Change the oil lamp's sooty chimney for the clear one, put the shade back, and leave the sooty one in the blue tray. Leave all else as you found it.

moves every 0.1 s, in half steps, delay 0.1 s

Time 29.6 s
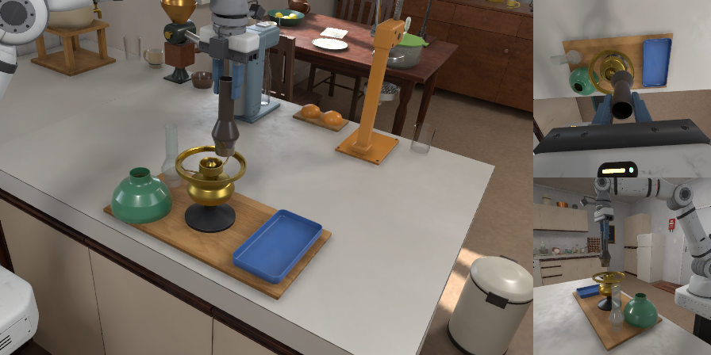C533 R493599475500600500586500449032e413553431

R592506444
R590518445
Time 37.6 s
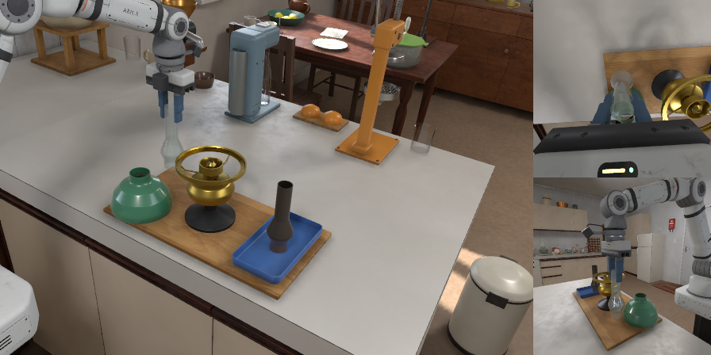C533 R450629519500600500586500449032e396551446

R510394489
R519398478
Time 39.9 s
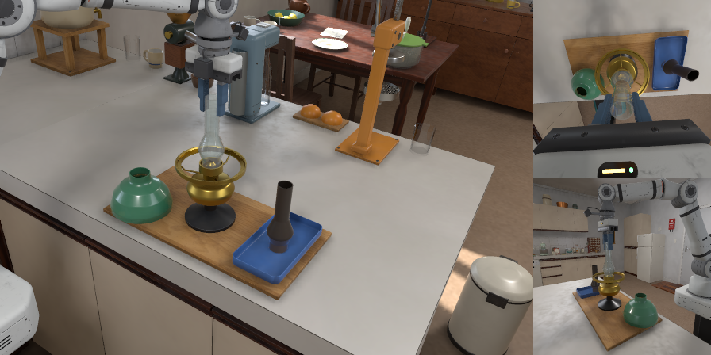C533 R479613484500600500586500449032e403548431

hold
hold
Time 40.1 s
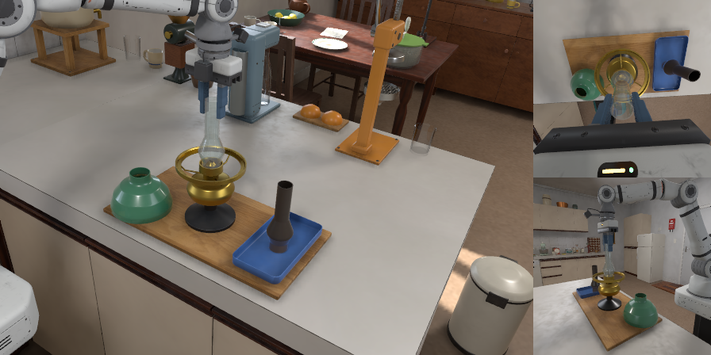C533 R479613484500600500586500449032e403548431

R500502500500500500531
hold
hold
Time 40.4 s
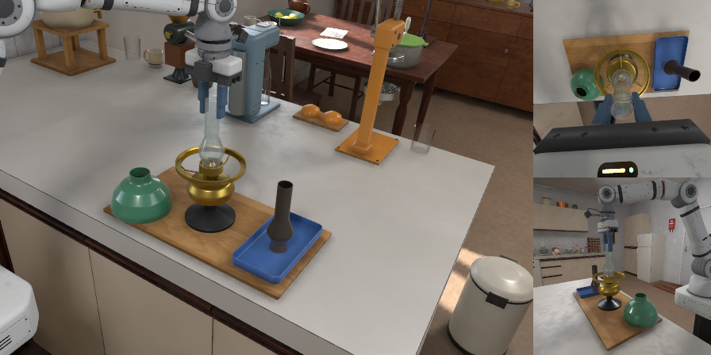C533 R479613484500600500586500449040e403548431

hold
hold
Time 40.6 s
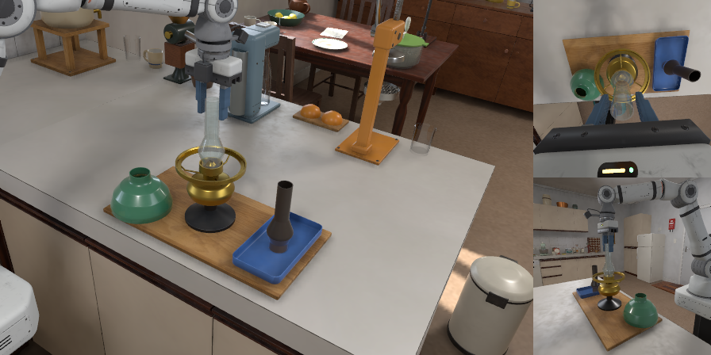C533 R479613484500600500586500449058e403548431

hold
hold
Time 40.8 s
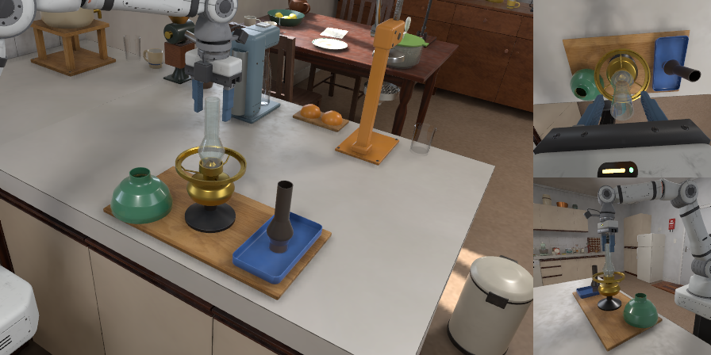C533 R479613484500600500586500449063e403548431

hold
R500478500
R498456499
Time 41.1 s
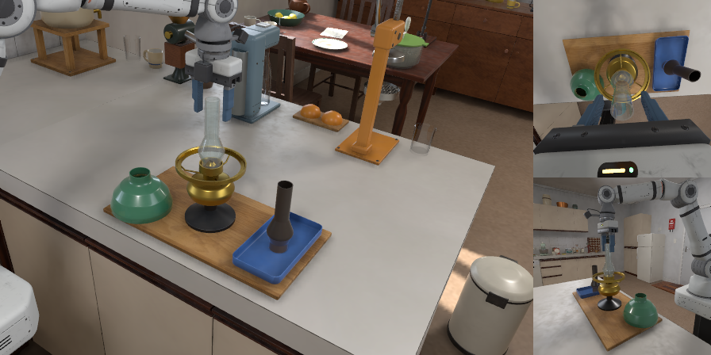C533 R479613484500600500586500449063e403548431

R493436501
R481430502
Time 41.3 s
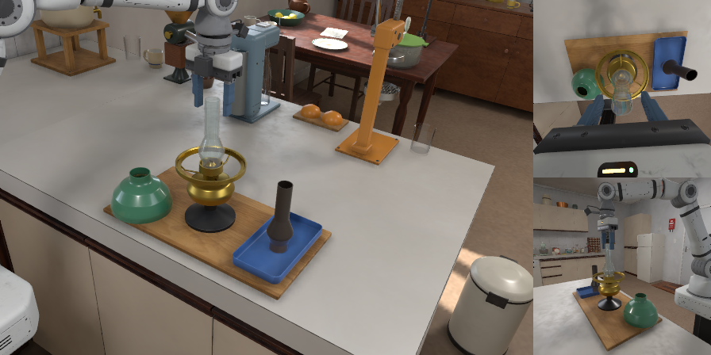C533 R478608484500600500586500449063e402548431

R456446508
R428472513
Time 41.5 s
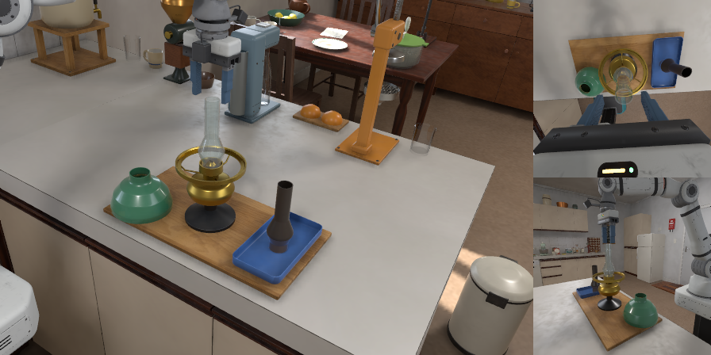C533 R474599485500600500586500449063e400547430

R406496518
R397512518
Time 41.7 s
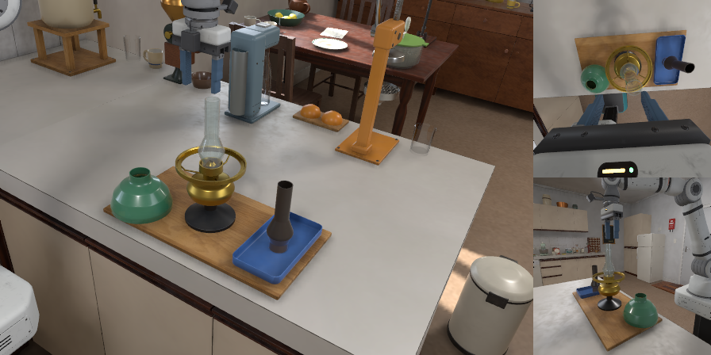C533 R467598486500600500586500449063e393544428

R397528518
R401544518
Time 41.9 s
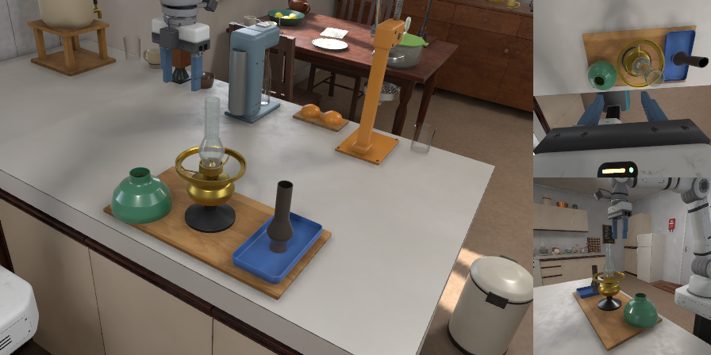C533 R454601489501600500586499449063e387542425

R414564515
R431580512
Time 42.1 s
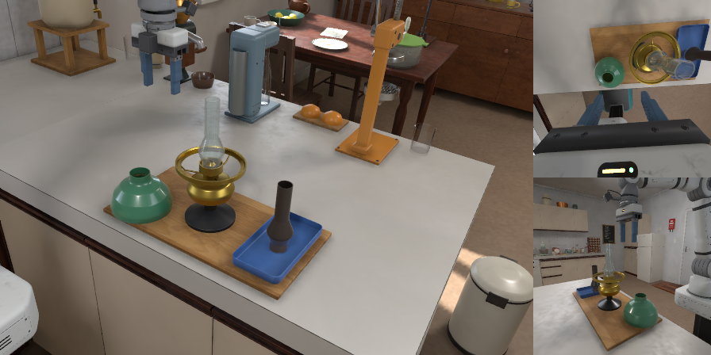C533 R446606490501600500586499449063e382540423

R450594508
R466602506
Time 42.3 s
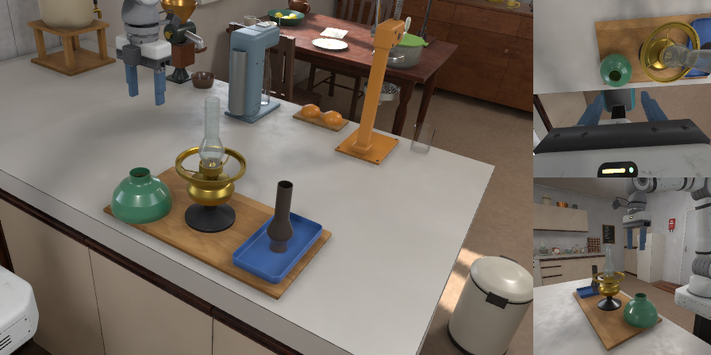C533 R439618491500600500586499449063e380540422

R480606504
R490608502
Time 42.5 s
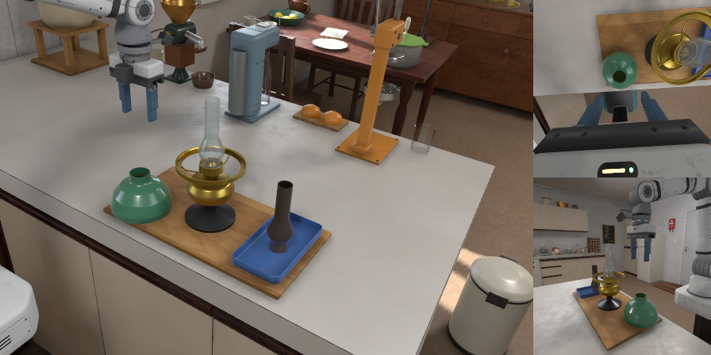C533 R436629492500600500586500449063e381540424

R496608498
R499600497
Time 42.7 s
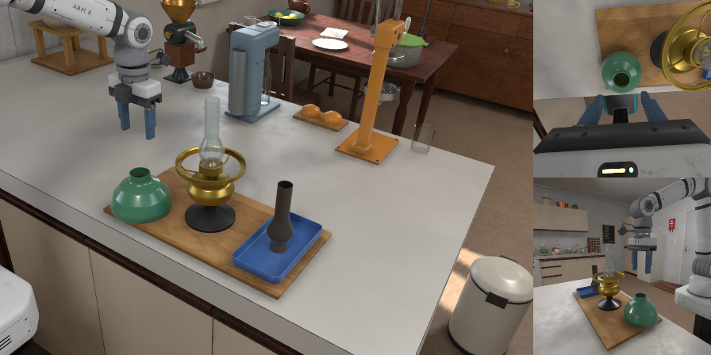C533 R436638492500600500586500449063e384542427

R498578499
R500554500
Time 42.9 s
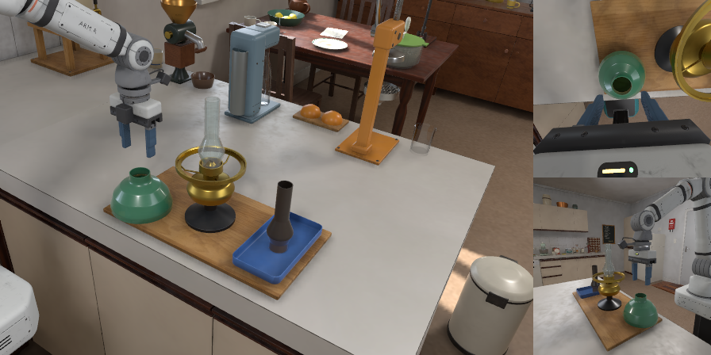C533 R436648492500600500586500449063e386543430

R500526500
R501508498
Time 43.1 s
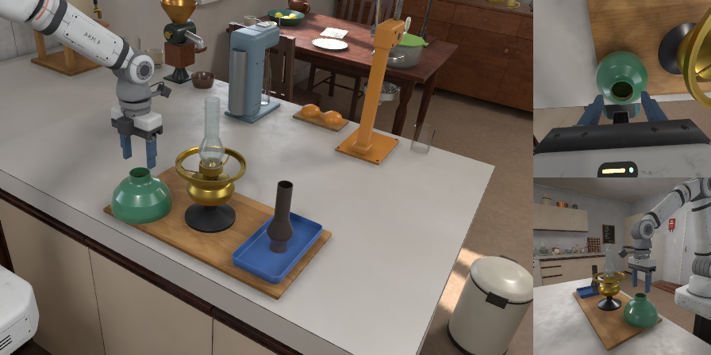C533 R436653492500600500586500449063e388543432

hold
hold
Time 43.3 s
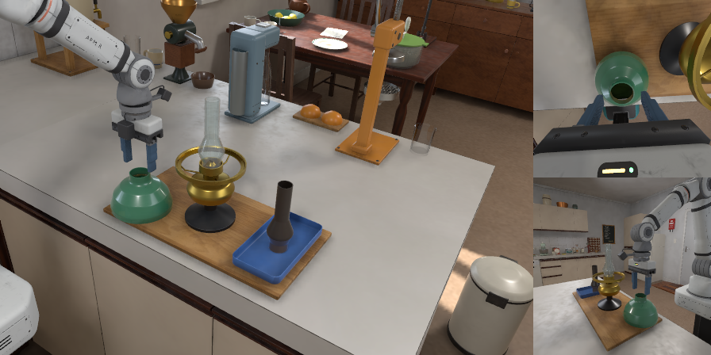C533 R436653492500600500586500449063e387543432

hold
hold
R500512500
